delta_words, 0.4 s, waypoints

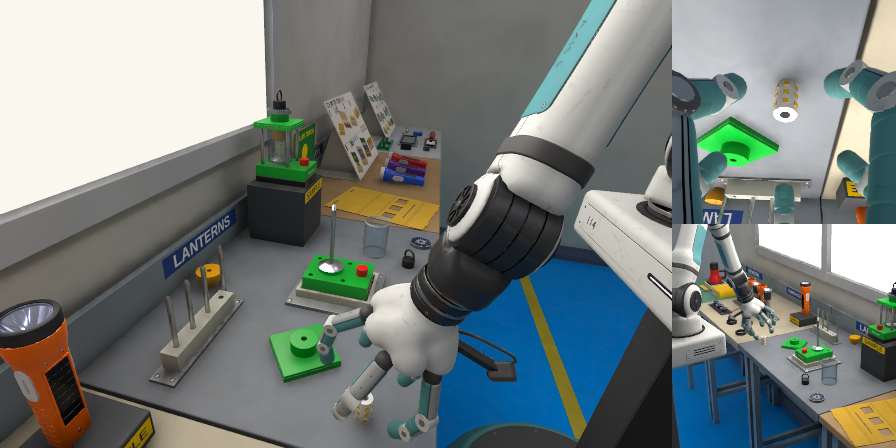R 57 357 320, -34 92 18, -90 -27 -33, 93, tips 0 -56 147, 56 -18 147, 32 43 146, -31 44 147, -55 -18 147. Camera 428, 2 43 90, 100 -5 0

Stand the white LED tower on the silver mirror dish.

R down 1 close 34t500517500i483506500m489485500r511485500l518506500
